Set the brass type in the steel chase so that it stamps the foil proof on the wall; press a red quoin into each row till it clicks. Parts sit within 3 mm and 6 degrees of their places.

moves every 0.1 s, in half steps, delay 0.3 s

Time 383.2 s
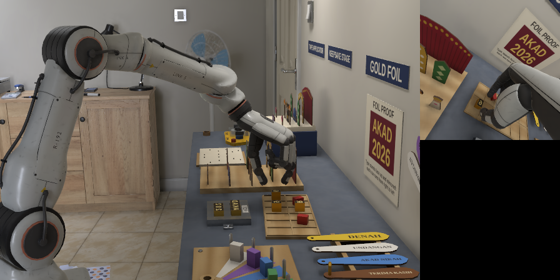C514 R540608581503600499600497494017t522539676i522595677m509561605r486557594l470555584e435517507

R499500498t500495501i499503501
R500504503t500498501m500500502
R501512507499498498500t500507499i500494499m500500497r500501498l500501498
R501518507t500501500i500501500m499500500r500501500l500501500
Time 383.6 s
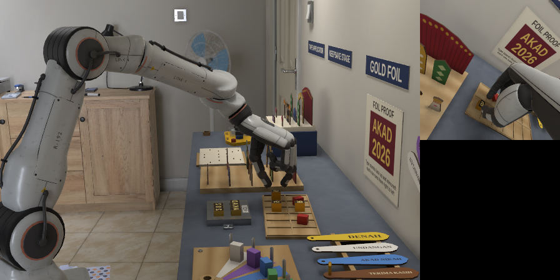C514 R541610581505600500600495494009t522545675i522590677m509562603r486557592l470556583e435517507

R500520503t500505499i500495499m500500499r500500499l501500499
R499518498t499498501i499501501m500500502r500500502l501500501
R500514497t500501501i500499501
R500506497t500496501i500498501l500500501
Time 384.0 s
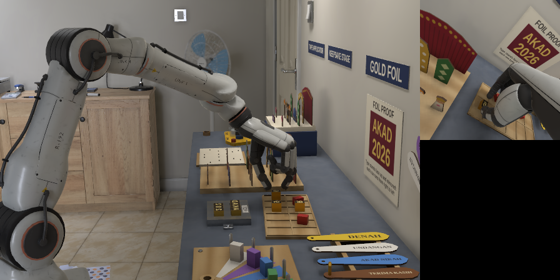C514 R541612582505600499600495494010t522545676i522591677m509561604r486557592l469556583e436518508

Ri500495500
Ri500494500
Ri501494500
Ri501494500
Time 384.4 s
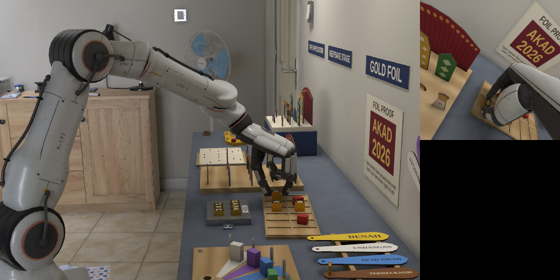C514 R541616583505600499600495494010t521544677i522590678m509561605r486557594l470556584e437518509

Rt500507499i501494498m500500499r500500499
R499494498t501518495i502485494m500500496r500500496l500501497
R499490498t503528491i504477490m500499495l501501496
R499480498t503528491i504475490m500500495r500500496
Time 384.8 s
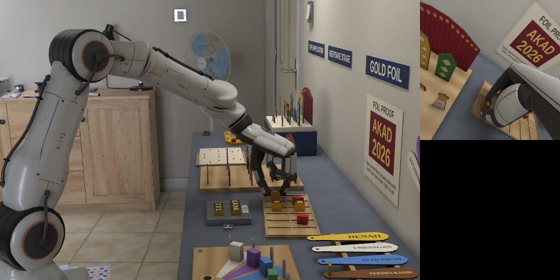C514 R541616582505600499600495494010t521541677i523584679m509561605r486557594l470556585e437518509

R499472498m500500495r500500496l501501496
R499466498t503527491m500500495r500500496
R499466496m500500496r499500496l500501497
R499478496m500500496r499501496l500501497
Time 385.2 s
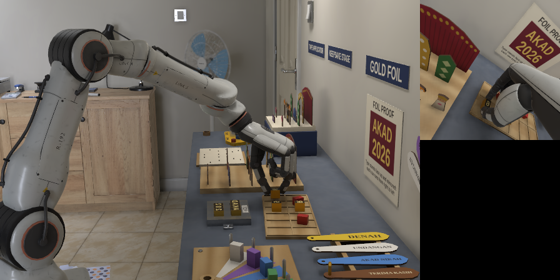C514 R541614583505600499600495495007t521544676i522583678m509561601r486557590l470557581e437518509

Rm500500496r500501496l500501497
Rm500500496r500501496l500501497
Rm500501496r500501497l500501497
R496494498
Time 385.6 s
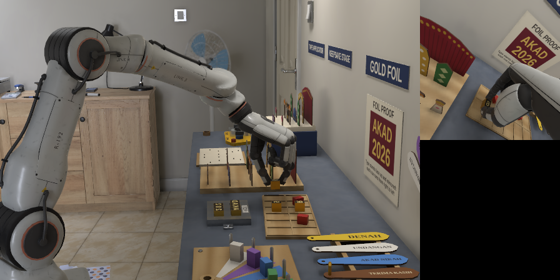C514 R541608582506600499600494494007t521544676i522583678m509562595r486558585l470558577e435517507

R486478493502500499500m500502498r499502498
R469462485
R434462472500498494500
R404474461499498490500
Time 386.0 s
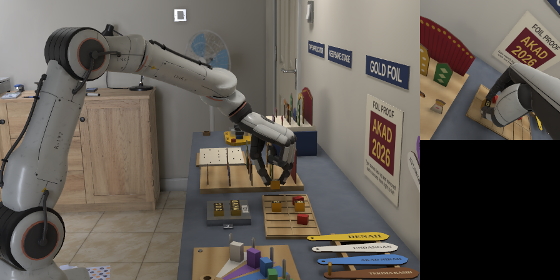C514 R541608582505600499600495494007t521544676i522583678m510563590r486559581l469559573e435517507

R386486452500498487500
R384498449498496486500
R388516451498496488500
R400530456499498493500
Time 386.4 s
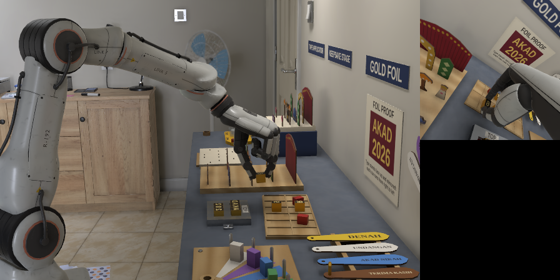C514 R528601577510599500599490495008t521544676i522583678m510564589r485560580l469560572e424512497

R439544471
R477548488
R496534498
hold
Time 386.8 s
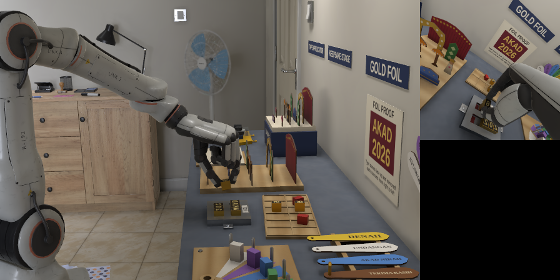C514 R505604568521598501598479497008t521544676i522583678m510564589r485560580l469560572e410509480

hold
hold
R502506496
R502514493
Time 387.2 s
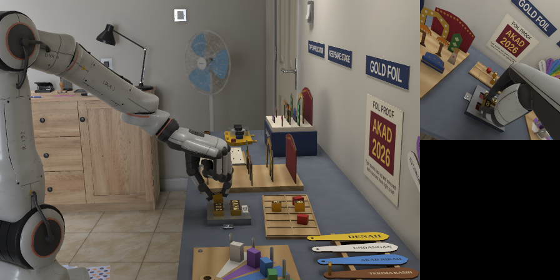C514 R502610566520598500598480498008t521544676i522583678m510564589r485560580l469560572e410509481

R500514494501498502500
R499508496
R499504496
R499504498
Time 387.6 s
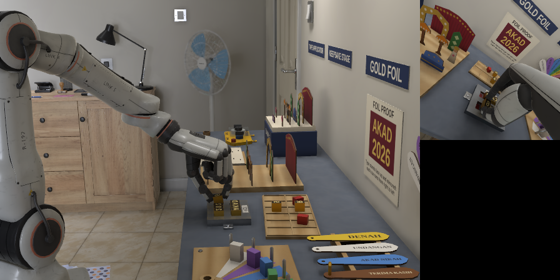C514 R503612566520598500598480497008t521544676i522583678m510564589r485560580l469560572e410509481

R497502500
R496500498
R496498498
R496498498500500503500
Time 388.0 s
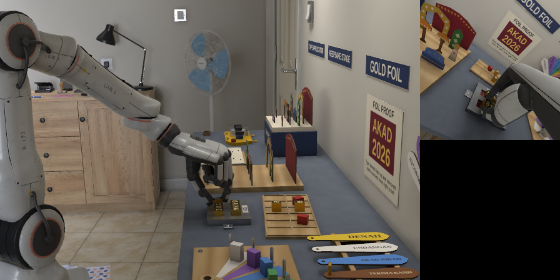C514 R502614566519598501598481498008t521544676i522583678m510564589r485560580l469560572e410509481

R500500497501500510500
R503502497500500516500
R506504498499500517500
R507506496500500516500
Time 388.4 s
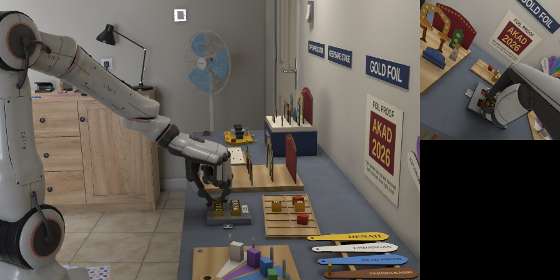C514 R502614566519598501598481498008t521545676i522583678m510564589r485560580l469560572e410509481

R505504493500500513500
R504502492
R502502493500500503500
R500502497
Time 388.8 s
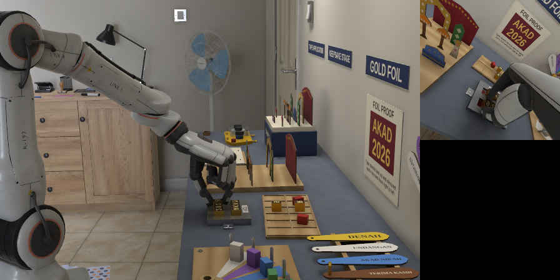C514 R503615565508600501600492498008t521545676i522583678m510564589r485560580l469560572e412509483

hold
hold
Rt502514497i502487496
R497502500t500499500i500499500
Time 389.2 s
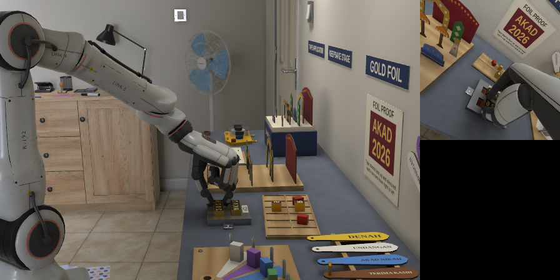C514 R503615565504600501600496498008t522545676i522583678m510564589r485560580l469560572e412509483

R494502500i500501500
R492502499t500498500i500501500
R493500498t500498500i500501500
R496494498t500499500i500498499
R499472498t500495500i499504499m500499502r500499501l500499501
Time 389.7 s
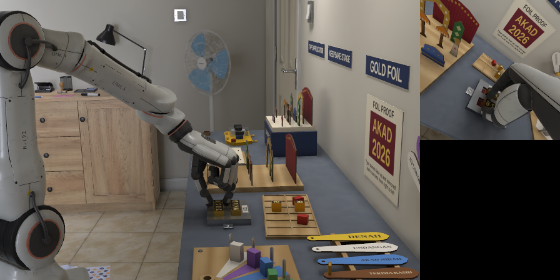C514 R503615565504600501600496498010t521543676i522585678m510564589r485560580l469560572e412509483

R508452501t500489500i499513499m500497505r500500505l501497504
R545444504500492500500t500491500i499514499m500496507r500499505l500499504
R586452506500482500500t500496500i500508500m499499509r500498510l501498507
R614470508500470500500i500501500m499500509r500498507l501499505
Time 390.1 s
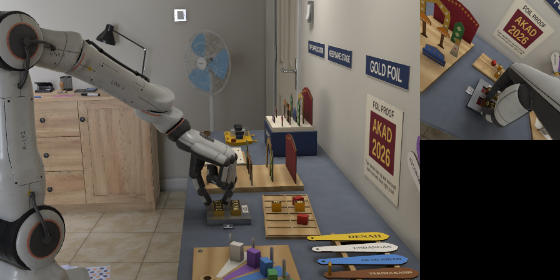C514 R502613565504600501600496498013t521541676i522588678m510564590r485560580l469559573e411509482

R623486509500462497500i500499501m499501508r500499507l500500504
R623492509502462496500m500500503r500500503l501500502
R616496507502464496500t500502500m500501503r500500502l501499504
R612504505502468496500t500504501i500494500r500500501l501499503
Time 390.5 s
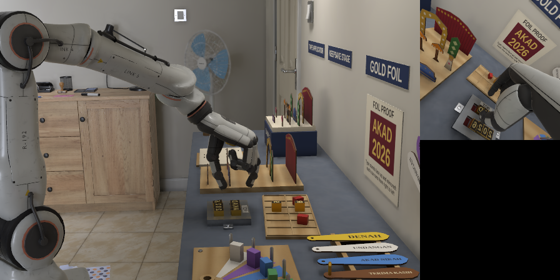C514 R517604567503600501599497511026t521533676i521601678m509561600r486557590l469556580e415509486

R607514506503474495500
R576528504503486495500t500501500i500496499
R543536501t501510498i501489498m500500498r500500498l501500498
R516526500502498496500t500501500i500499500m500501500r501500500l501500500
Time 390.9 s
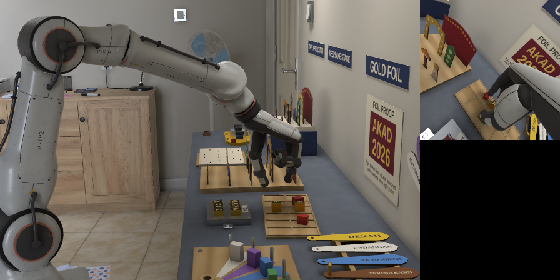C514 R543604569503600501592497538024t521535676i521599678m509561605r486557593l470556584e430512494

R502510499m500500501r500500501
Rr500500501l500500501
R499498498502502499500
hold
